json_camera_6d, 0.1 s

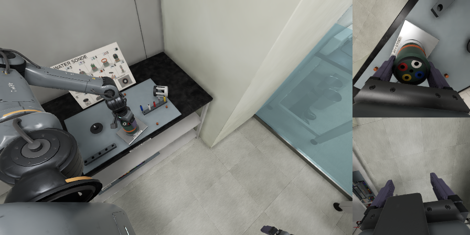R 414 523 605, 0 51 86, 58 70 -41, 94. L -280 33 840, 0 51 86, -93 -31 18, 76. Base. Head 55 59. Camera 1624, 0 -51 -86
{"right": {"position": [0.414, 0.523, 0.605], "rotation": [0.816, -0.498, 0.294, 0.578, 0.702, -0.415], "gripper": 0.094}, "left": {"position": [-0.280, 0.033, 0.840], "rotation": [-0.364, 0.803, -0.471, -0.931, -0.314, 0.184], "gripper": 0.076}, "base": [0.000, 0.000, 0.000], "head": [0.954, 1.037]}

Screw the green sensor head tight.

{"right": {"position": [0.414, 0.523, 0.605], "rotation": [0.816, -0.498, 0.294, 0.578, 0.702, -0.415], "gripper": 0.094}, "left": {"position": [-0.280, 0.033, 0.840], "rotation": [-0.188, 0.847, -0.497, -0.982, -0.163, 0.095], "gripper": 0.066}, "base": [0.000, 0.000, 0.000], "head": [0.954, 1.037]}
